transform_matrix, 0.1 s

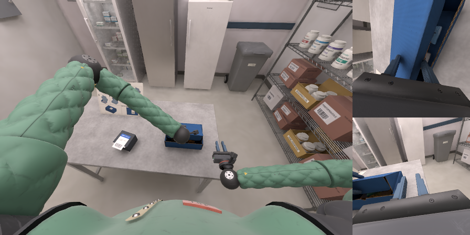R 490 -268 166, 99 -5 -16, -5 -100 2, 24. L 582 -40 132, 57 -5 -82, -82 8 -57, 54. Base. Head 0 49. Camera 139 -4 813, 66 0 -76, 0 -100 0
right matrix: 0.161 -0.051 0.986 0.490 0.012 -0.999 -0.053 -0.268 0.987 0.020 -0.160 0.166; gripper: 0.024
left matrix: -0.097 -0.819 0.566 0.582 -0.995 0.081 -0.052 -0.040 -0.003 -0.568 -0.823 0.132; gripper: 0.054
base: 0.000 0.000 0.000
head: -0.001 0.849

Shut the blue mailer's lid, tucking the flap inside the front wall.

right matrix: 0.160 -0.050 0.986 0.490 0.012 -0.999 -0.053 -0.268 0.987 0.020 -0.159 0.166
left matrix: -0.096 -0.770 0.631 0.576 -0.995 0.077 -0.058 -0.041 -0.004 -0.634 -0.773 0.114; gripper: 0.069
head: 0.002 0.849
